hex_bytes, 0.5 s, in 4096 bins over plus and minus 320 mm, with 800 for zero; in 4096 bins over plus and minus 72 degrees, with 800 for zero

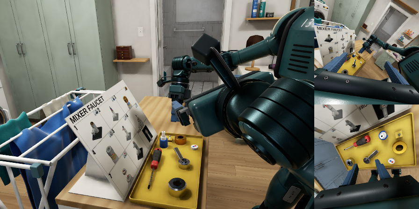R 60 349 756, -14 92 -36, 32 39 87, 50. L 87 126 375, -10 19 98, 93 -33 17, 110. Base. Camera 508, -1 36 93, 100 3 0

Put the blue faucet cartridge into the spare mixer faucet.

86C8638C36399049728C3800800800800800800000800800800
